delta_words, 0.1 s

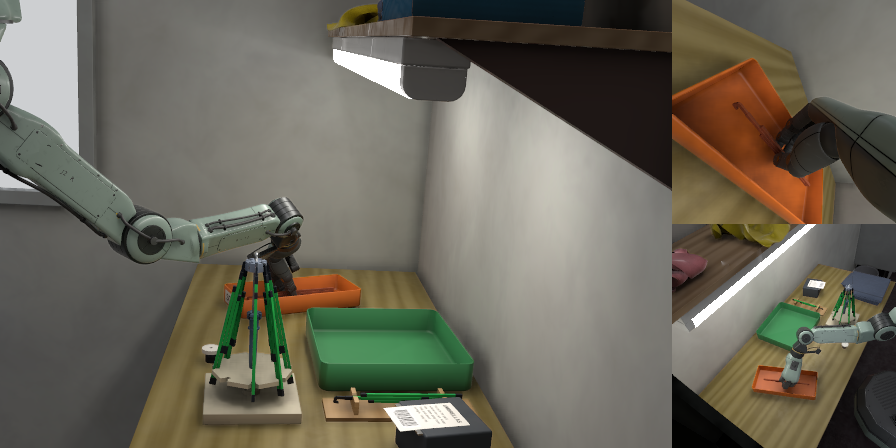R -77 600 1820, 37 91 19, -44 0 90, 1, tips 19 45 149, 31 65 150, 8 66 150, -14 52 67. Base. Camera 634, 1 23 97, 100 -6 0

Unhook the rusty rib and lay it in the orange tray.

R down 5 tipaway 0 close 1t502510497i498495498m499496498r500500500 B500500500
